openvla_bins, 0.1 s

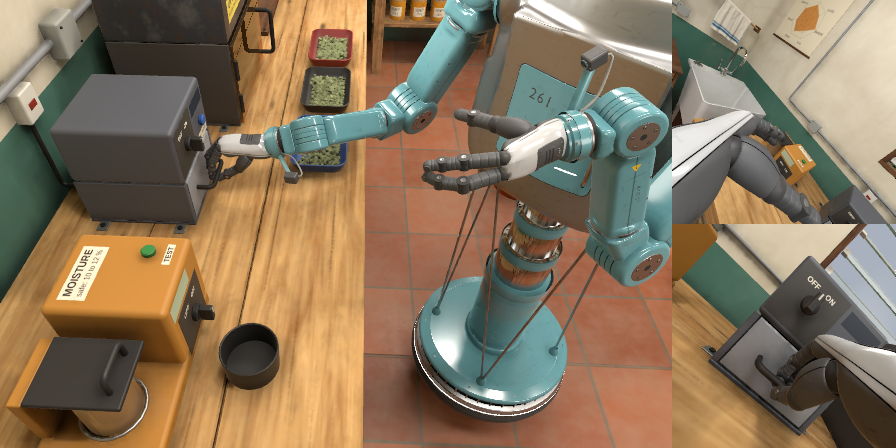R -251 -105 1067, -57 55 61, -82 -43 -38, 0, tips 15 42 124, 22 55 126, 4 55 125. L 145 -106 643, -87 -21 44, 45 -70 56, 96, tips 15 12 123, 21 -106 124, 4 -106 125. Camera 754, 0 -69 -72

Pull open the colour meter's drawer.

131 128 128 128 128 128 0 129 131 126 127 125 126 128 127 128 128 128 128 128 128 128 255 128 128 128 128 128 128 128 128 128
